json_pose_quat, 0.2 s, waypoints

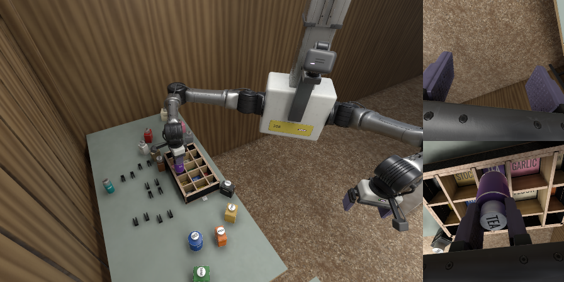R 355 -513 159, 0 0 -100, -75 -66 0, 30. L 552 192 334, 0 0 -100, 0 -100 0, 94. Camera 1001 -194 961, -70 -16 -70, -23 97 0
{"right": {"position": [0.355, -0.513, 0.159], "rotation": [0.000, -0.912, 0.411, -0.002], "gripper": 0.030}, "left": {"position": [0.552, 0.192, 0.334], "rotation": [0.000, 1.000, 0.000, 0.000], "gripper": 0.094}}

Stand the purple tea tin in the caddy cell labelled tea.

{"right": {"position": [0.355, -0.513, 0.152], "gripper": 0.000}, "left": {"position": [0.552, 0.191, 0.334]}}
